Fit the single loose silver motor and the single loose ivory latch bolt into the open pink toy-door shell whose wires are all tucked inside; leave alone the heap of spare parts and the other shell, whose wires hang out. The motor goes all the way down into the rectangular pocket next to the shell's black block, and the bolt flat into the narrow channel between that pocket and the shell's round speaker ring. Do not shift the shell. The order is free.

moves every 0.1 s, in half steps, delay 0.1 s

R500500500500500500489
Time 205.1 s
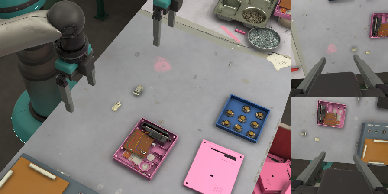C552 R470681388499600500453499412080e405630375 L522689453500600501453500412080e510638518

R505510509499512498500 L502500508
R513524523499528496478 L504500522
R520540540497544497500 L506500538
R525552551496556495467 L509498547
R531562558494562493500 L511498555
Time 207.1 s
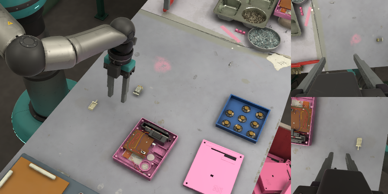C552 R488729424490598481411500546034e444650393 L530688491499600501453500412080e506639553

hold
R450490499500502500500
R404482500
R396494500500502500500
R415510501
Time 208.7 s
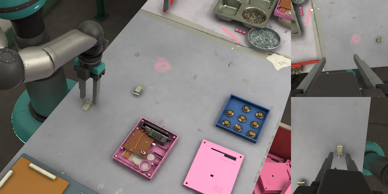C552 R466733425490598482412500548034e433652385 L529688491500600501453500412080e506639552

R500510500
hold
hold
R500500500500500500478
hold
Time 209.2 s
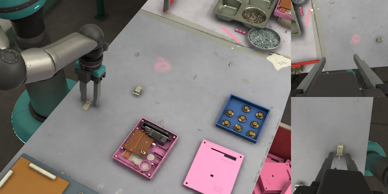C552 R466736425490598482412500548034e434653385 L529688491500600501453500412080e506639552

hold
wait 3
R500500500500500500494
hold
hold
R502478499
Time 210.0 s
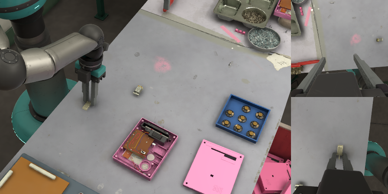C552 R466736424490598482412500548017e434653385 L529688491499600501453500412080e506639552

R505454495500496500500
R521442478501482498500
R540444458501466498500
R560456440503452497500
R573470428503444497500
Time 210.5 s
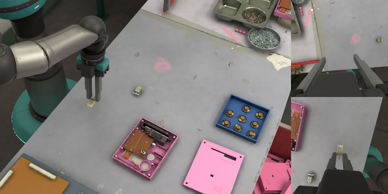C552 R473724418495598482405501531017e431646383 L529688491500600501453500412080e506639552

R580484422505436496500
R582492423505430496500
R582498421505430495500
R582502421505430496500
R580506422506428498500
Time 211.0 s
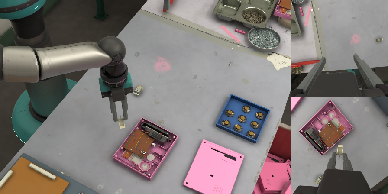C552 R494721397506599488404503472017e428643381 L529688491500600501453500412080e506639552

R579510426504428499500
R567518434504436499500
R557520444502444499500
R542524459502452499500
R528528475502458499500
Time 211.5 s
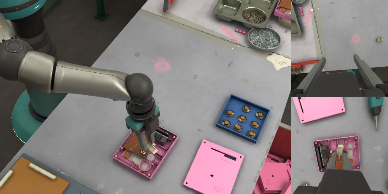C552 R512724379510599498435505424017e439649388 L529688491500600501453500412080e506639552

R513522488500472500500
hold
hold
hold
R498502501
R494504500
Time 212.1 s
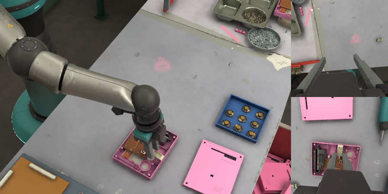C552 R514727377510600500448505415017e445652394 L529688491500600501453500412080e506639552

R494508500500498500500
R496510499
R499512502
R500510500
R500510500
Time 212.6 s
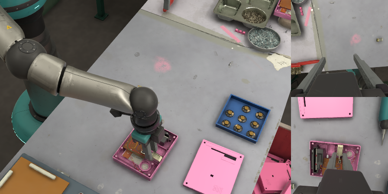C552 R513730377510600500449505414017e444653393 L529688491499600501453500412080e506639552

R500510500
R500510500
R500510500
R501510502
R500508500
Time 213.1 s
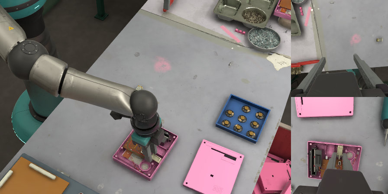C552 R513732377510600500449505414017e444655394 L529688491500600501453500412080e506639552

hold
R500502500
hold
hold
R500500500501500502510
R500500500501500502503
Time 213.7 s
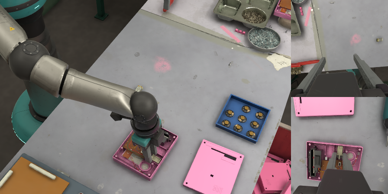C552 R513733377510600500449505414017e444656394 L529688491500600501453500412080e506639552

R500500500500500500500
R500500500
hold
hold
hold
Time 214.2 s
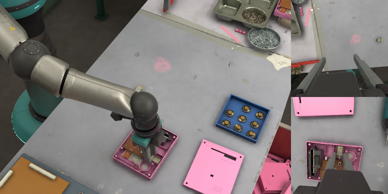C552 R513733377509600500449505414020e445656395 L529688491499600501453500412080e506639552

hold
R499476504
R497452513500504500500
R492446540501520504500
R486456570504540507505
R483468596504556507500e495468489
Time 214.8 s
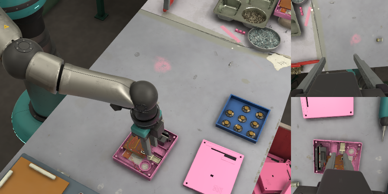C552 R512726381509600500443505418020e442651391 L529688491500600501453500412080e506639552

R481480609507568509509e504472499
R479492618509576510500
R480498620511580509506
R480504620511582509500
R483508617512582507500
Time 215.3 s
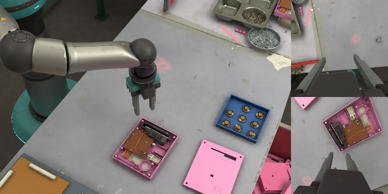C552 R508721410503600502406503467037e443645391 L529688491499600501453500412080e506639552

R485512608512580505500
R487516593511574503500
R492522567511560501500
R495524541508546500500
R499516517504526499500
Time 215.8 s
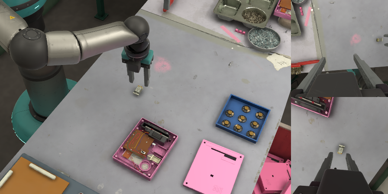C552 R504725436504599510406500534037e447648395 L529688491500600501453500412080e506639552

hold
R500500500
hold
R500502500
R502510499
R504518499
